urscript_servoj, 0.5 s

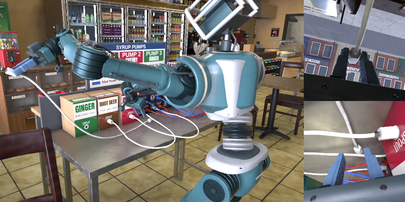R joints 86 -17 -116 40 -97 97 -42, 541 -16 877, 10 -56 -82, 98 18 0, 35. L joints 139 70 -128 91 -137 108 -89, 427 632 1198, 1 87 -49, -100 0 -2, 21. Torso joints 391. Base. Camera -461 844 1326, 70 -66 -27, -68 -73 2
servoj([1.5038, -0.2926, -2.0242, 0.7028, -1.6930, 1.6894, -0.7415]) # right
rq_move(173) # right
servoj([2.4300, 1.2296, -2.2333, 1.5899, -2.3917, 1.8921, -1.5534]) # left
rq_move(205) # left
set_torso([0.391])
set_base([0.000, 0.000, 0.0000])

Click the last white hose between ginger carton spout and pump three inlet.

servoj([1.5045, -0.2910, -2.0239, 0.7073, -1.6928, 1.6890, -0.7389]) # right
servoj([2.4338, 1.2385, -2.2335, 1.5901, -2.4028, 1.8834, -1.5576]) # left
rq_move(254) # left
set_base([0.000, 0.000, -0.0001])
